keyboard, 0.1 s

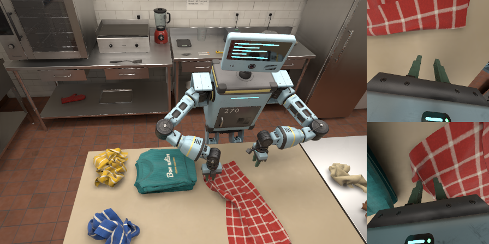R 194 1153 782, 0 100 -1, 99 0 12, 28. L 475 1087 859, 0 100 -1, -11 1 99, 32. Base. Camera 2004, 2 67 75, 100 -3 0

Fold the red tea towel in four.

R> a2 r11 z7
